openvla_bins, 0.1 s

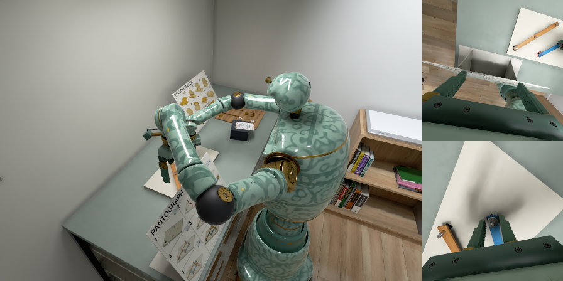R -115 78 1317, -1 78 63, 94 -20 26, 30. L -123 96 822, -1 78 63, 42 -57 71, 110. Base. Camera 937, 1 -78 -63

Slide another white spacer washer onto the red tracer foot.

128 121 124 128 128 128 69 128 128 128 128 128 128 255 128 128 128
